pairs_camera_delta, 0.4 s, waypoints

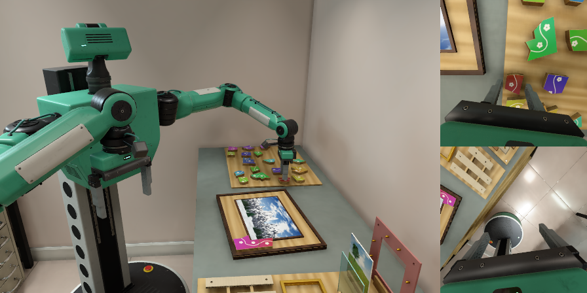R -208 118 688, 1 94 34, -60 28 -75, 110. L 279 121 1365, 1 94 35, 3 -35 94, 51. Base. Camera 638, -1 -94 -35

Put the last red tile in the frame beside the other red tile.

R: position x=+0 y=+0 z=+0 rotation rx=+0.1 ry=+0.0 rz=+0.0 | L: position x=+4 y=+20 z=+7 | base forward=+0 left=+0 turn_left=+0.0
